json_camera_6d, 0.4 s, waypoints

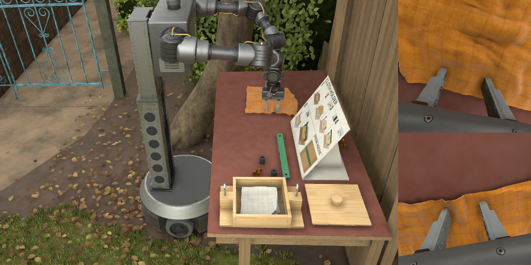R 382 -122 2075, 5 81 59, -99 -4 14, 45. L 415 -249 2245, 5 80 60, -99 -2 11, 55. Base. Camera 1968, -5 -80 -59
{"right": {"position": [0.382, -0.122, 2.075], "rotation": [-0.132, 0.590, -0.797, -0.990, -0.035, 0.138], "gripper": 0.045}, "left": {"position": [0.415, -0.249, 2.245], "rotation": [-0.097, 0.600, -0.794, -0.994, -0.015, 0.110], "gripper": 0.055}, "base": [0.000, 0.000, 0.000]}

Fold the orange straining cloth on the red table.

{"right": {"position": [0.383, -0.121, 2.075], "rotation": [-0.132, 0.590, -0.797, -0.990, -0.035, 0.137], "gripper": 0.055}, "left": {"position": [0.416, -0.248, 2.246], "rotation": [-0.097, 0.600, -0.794, -0.994, -0.018, 0.108], "gripper": 0.055}, "base": [0.000, 0.000, 0.000]}
